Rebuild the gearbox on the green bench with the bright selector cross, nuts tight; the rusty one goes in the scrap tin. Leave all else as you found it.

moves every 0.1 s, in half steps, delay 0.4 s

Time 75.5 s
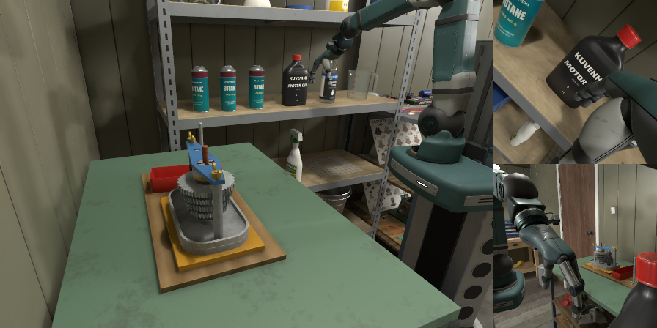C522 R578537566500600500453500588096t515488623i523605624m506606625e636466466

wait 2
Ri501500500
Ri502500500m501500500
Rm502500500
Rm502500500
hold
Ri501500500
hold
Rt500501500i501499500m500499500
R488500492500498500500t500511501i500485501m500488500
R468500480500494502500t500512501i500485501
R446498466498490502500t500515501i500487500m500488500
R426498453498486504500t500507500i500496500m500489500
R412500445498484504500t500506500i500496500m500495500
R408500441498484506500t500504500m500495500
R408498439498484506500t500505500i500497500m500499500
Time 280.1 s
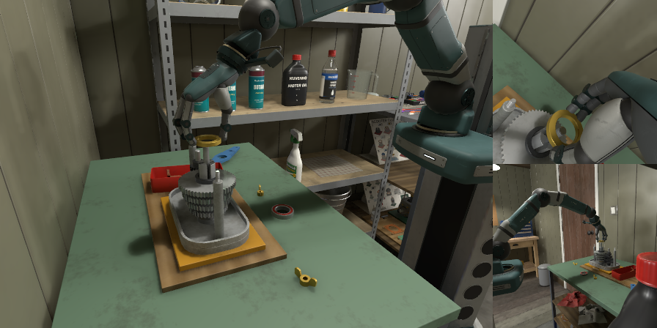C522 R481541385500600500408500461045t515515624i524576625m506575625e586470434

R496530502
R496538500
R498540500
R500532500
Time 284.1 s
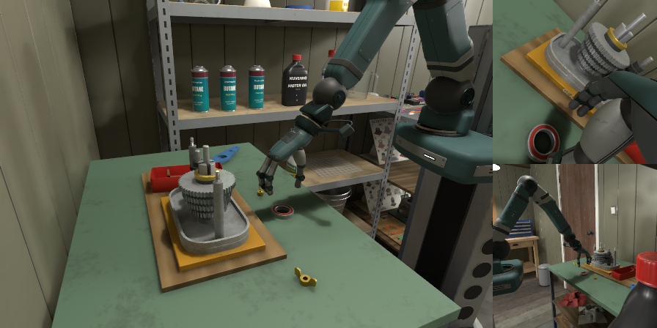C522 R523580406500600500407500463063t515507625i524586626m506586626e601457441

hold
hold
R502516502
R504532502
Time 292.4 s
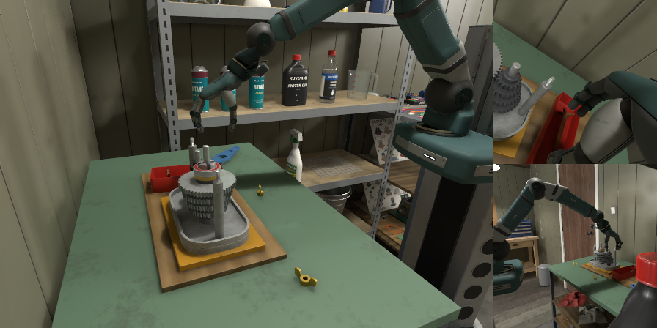C522 R481550435500600498400500492061t515509624i524585625m506585625e590462450

R501534606500520500500
R503534606500520500500
R503532606500520500500
R503530602500520500500
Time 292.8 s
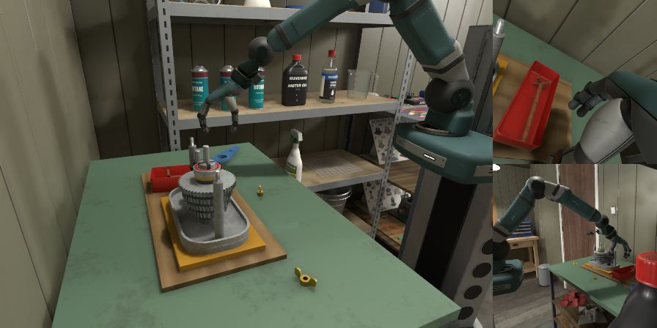C522 R482557457500600497400500507061t515509624i524585625m506585625e589463457

R503530596500518500500
R503534584500516500500
R501538574500514500500
R502550556500510500500
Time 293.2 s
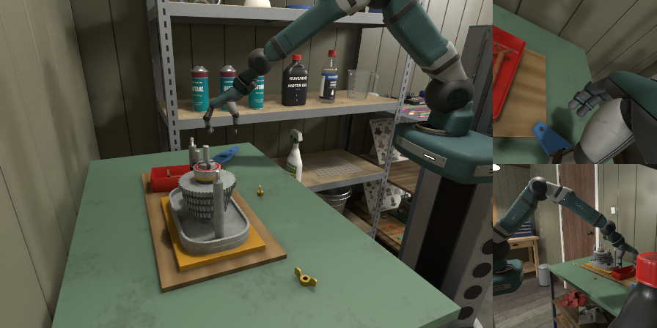C522 R482565479499600496402500522061t515509624i524585625m506585625e586466465

R502562540500506500500
R502558520
R502546508
R502528502500500502500
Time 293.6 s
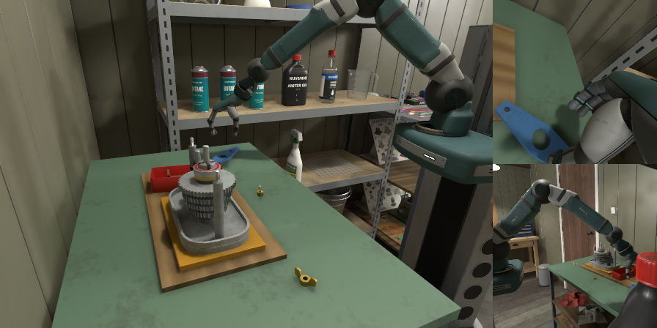C522 R482572496499600495405500533061t515509624i524585625m506585625e583471472

R500514502
hold
R500500500500500500500
hold
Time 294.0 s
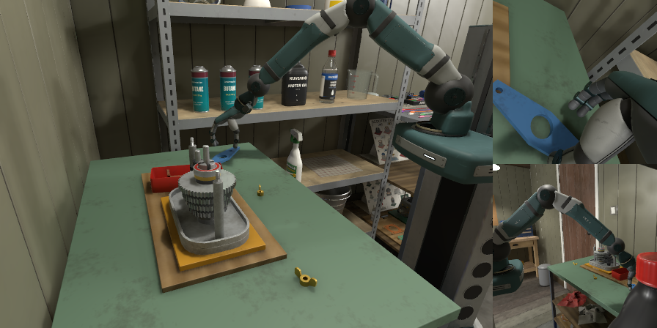C522 R482584500499600495406500534061t515509624i524585625m506585625e578477476

hold
R502518500t500503500i500498500m500498500
R502534500t501508500i499496500m500496500
R502538500t500503500i500499500m500499500
R500528500t500499500
R500516500500500502500
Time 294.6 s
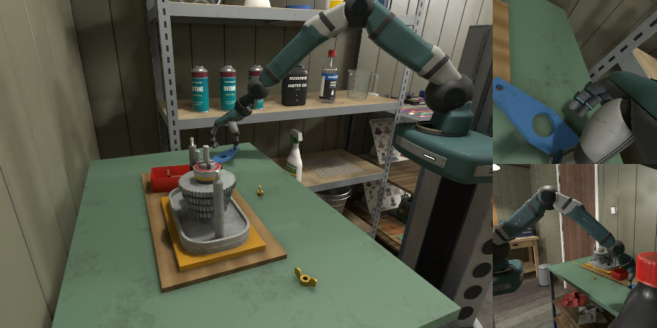C522 R482585500498600496406500535061t515509624i524585625m506585625e577477476

Rt500497500
hold
hold
Rt500512500i500488500m500488500
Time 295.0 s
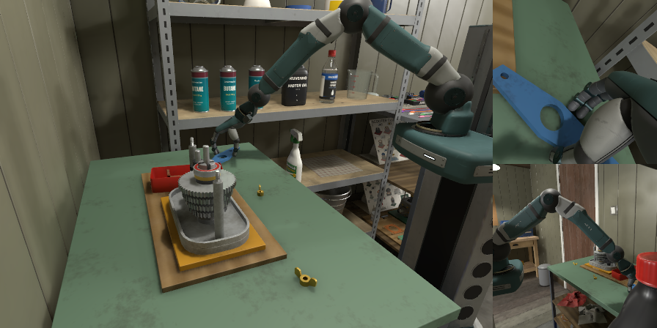C522 R482592500498600496406500535055t515513624i524583625m506583625e575481477

R500502500
Rt500511500i500492500m500489500
Rt501506499i499498499m500500499
Rt502520496i499492498m500495497
Rt503532491i498486497m500488495
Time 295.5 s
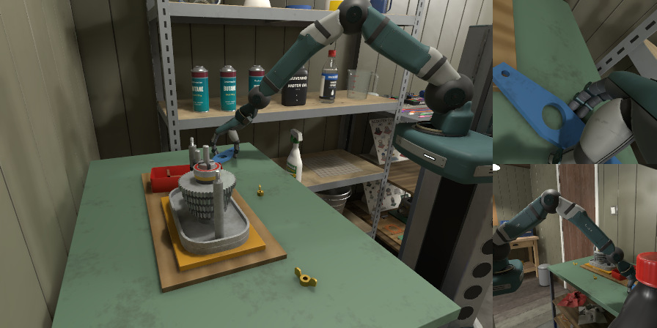C522 R482593500498600496406499535055t515512625i524582626m506582626e575481477

Rt503532491i498484497
Rt503533490i498480496m499483495
R500496502
R500476502t503533490
R500452498
R500434488500498500500
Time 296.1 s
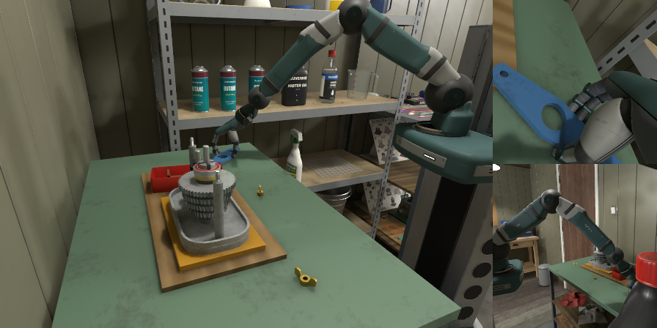C522 R482593500498600496406499535044t515518624i524578625m507577625e574481477

R500428476500496500500
R498436454500490498500
R497446432502486498500
R495452414502484500500
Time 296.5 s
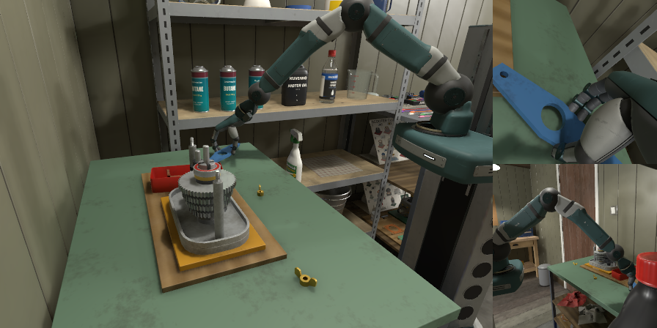C522 R482588500498600496406499535044t515518624i524578625m506576625e576479476

R495454404502482500500
R495454402502480500500
R497454400500480498500
R497452400500482498500
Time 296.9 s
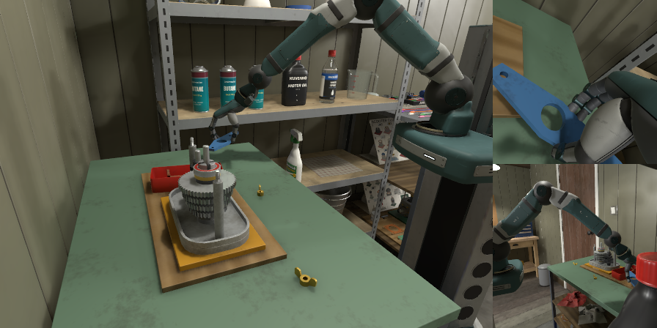C522 R482574490498600496404500528044t515518624i524578625m506576625e582471471

R495454400500480500500
R495454400502480500500
R495452400502480500500
R495452400500482500500
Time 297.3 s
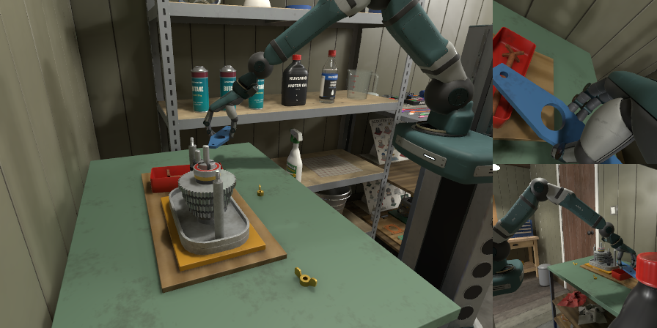C522 R482565470499600497401500514044t515518624i524578625m506576625e586466463

R495454400500482500500
R497454400502480500500
R497452398502480500500
R497452398500482500500
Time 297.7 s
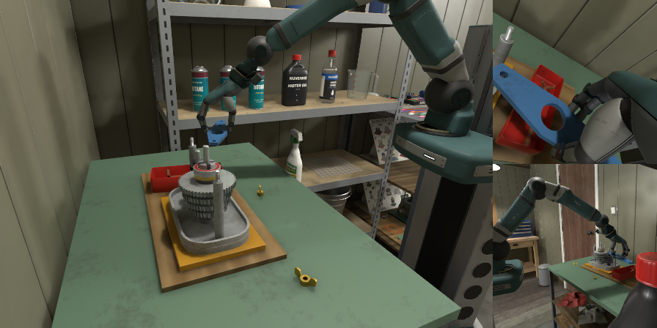C522 R481555449500600499400500499044t515518624i524578625m506576625e589463456

R497454400500482500500
R497456402502482500500
R497458406502482500500
R497462412500484502500
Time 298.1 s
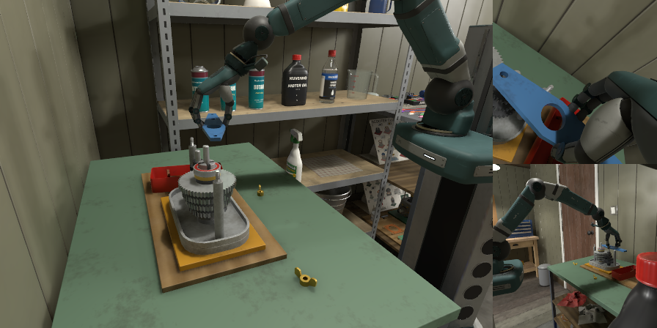C522 R480544428500600500401500485044t515518624i524578625m506576625e590463449

R499474420500486502500
R499502434500490500500
R498530450500492500500
R500542472
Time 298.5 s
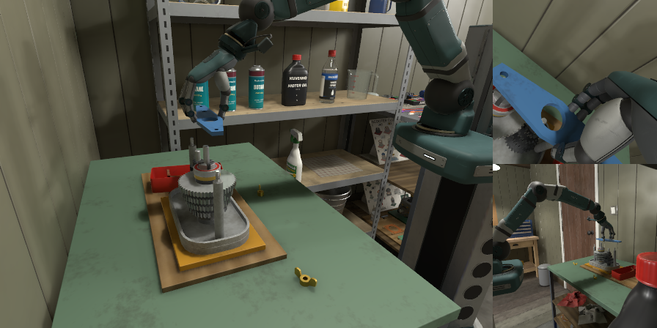C522 R479535407500600501404500471044t515518624i524578625m506576625e589465442

R502540490
R502526498
R500512498
R500504500
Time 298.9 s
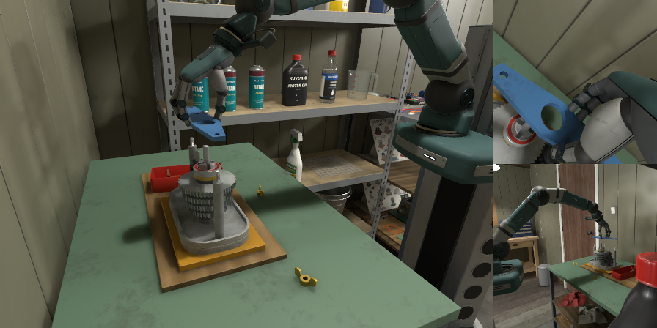C522 R479535393500600502407500463044t515518624i524578625m506576625e586469437

hold
hold
hold
R500510500
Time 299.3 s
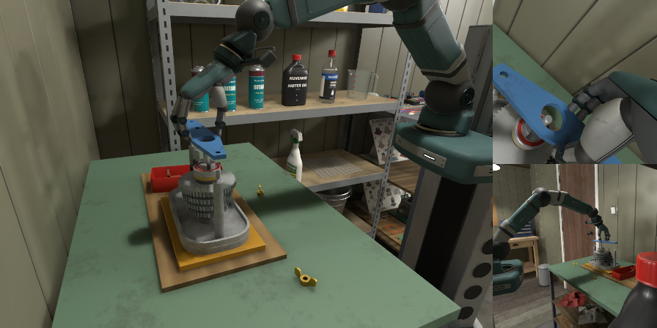C522 R479541391499600501407500463044t515518624i524578625m506576625e585470436

R500522498
R498526498
R500520500
R500512502
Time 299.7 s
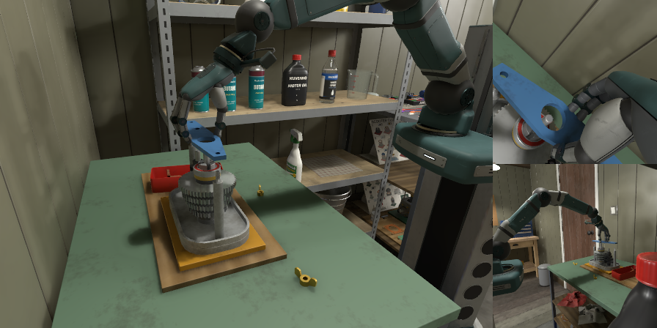C522 R479542391499600501407500463044t515518624i524578625m506576625e585470436

hold
R500498500
hold
hold
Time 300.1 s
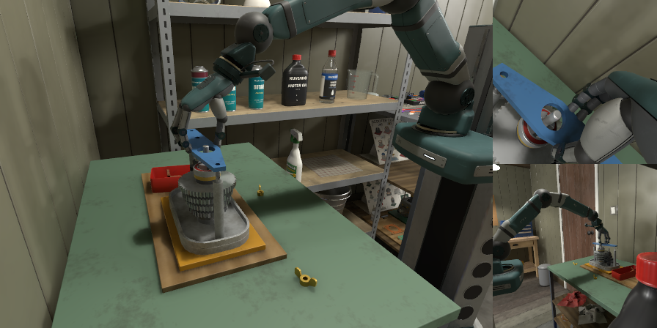C522 R479547391499600501407500463044t515518624i524578625m506576625e584471435

hold
R500506500502500498500
R500514500
R500520500
R502520500500500500500
R502512500
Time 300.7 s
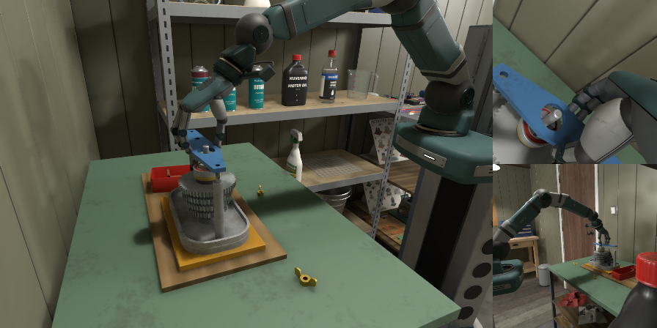C522 R479547391499600501407500463044t515518624i524578625m506576625e584471435

hold
hold
hold
R500506500
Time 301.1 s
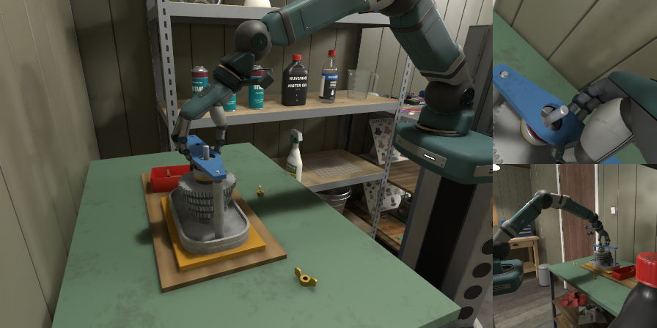C522 R479551391500600502407501462044t515518624i524578625m506576625e583472435

R500512500
Rt502534489m500485496
hold
hold
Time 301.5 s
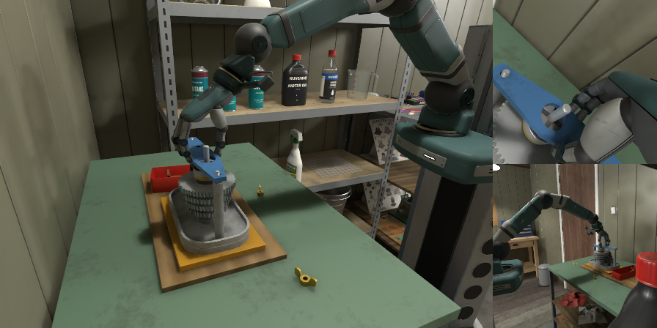C522 R479552391500600502407501462044t515518624i524578625m506576625e583473435

R500502500t501526494i499485498m500488497
Rt500509499i500495500m500496499
Rt500499500i500501500m500501500
R500496500t500497500i500503500m500503500
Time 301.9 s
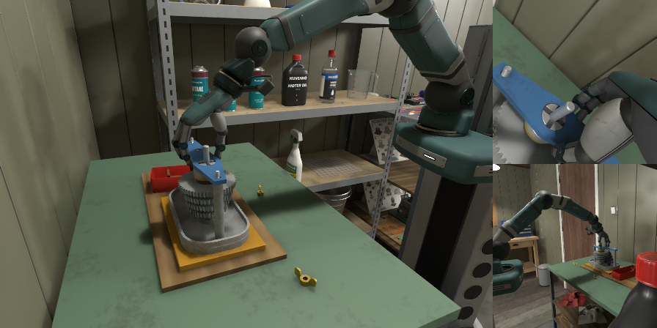C522 R479553391500600502407501463044t515518624i524578625m506576625e582473434

R502478500t500496500i500505500m500505500
R502456500t500490500i500509500m500509500
R502436502t500492500i500506500m500506500
R506434506t500496500i500501500m500503500
R520458524500502500500
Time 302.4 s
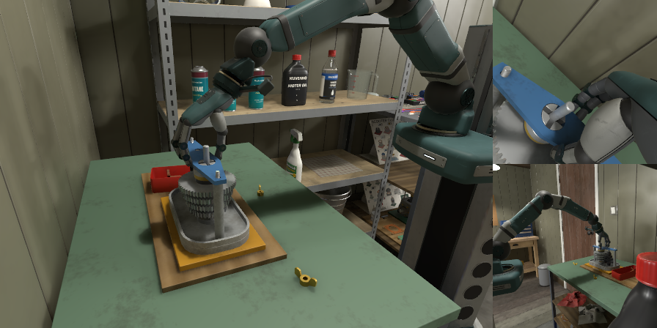C522 R479553391500600502407501463048t515516624i524580625m506578625e582473435

R538494544500506500500t501501500m500499500
R548524560498508500500i500499500
R553544566500510500500
R555552568500510500500
